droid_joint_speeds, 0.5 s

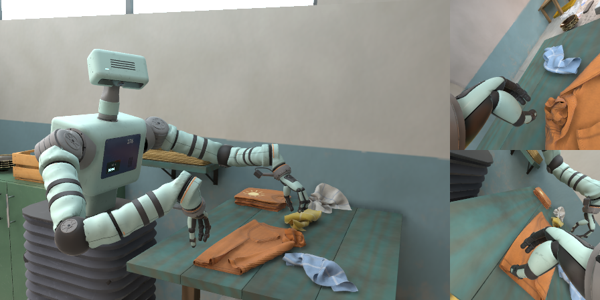R joints 49 42 -28 106 112 -100 -5, 463 -107 873, 0 0 -100, 0 100 0, 37, tips 13 15 104, 18 64 105, 3 64 105. L joints 64 49 -39 85 71 -72 42, 665 199 913, 13 -1 -99, -94 33 -13, 20, tips 13 -25 103, 18 -56 104, 3 -59 104. Torso joints 202. Base. Camera 985 -1119 1324, -40 90 -16, 91 41 3

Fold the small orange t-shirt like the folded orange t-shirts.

[0.00, 0.00, 0.00, 0.00, 0.00, 0.00, 0.00, 0.54, 0.000, 0.000, 0.000, 0.000, 0.000, 0.000, 0.000, 0.000, 0.000, 0.04, -0.06, -0.03, -0.15, 0.35, 0.09, -0.80, 0.67, -0.001, 0.000, 0.000, 0.000, -0.002, 0.000, 0.000, 0.000, 0.000, 0.000, 0.000, 0.000, 0.000]
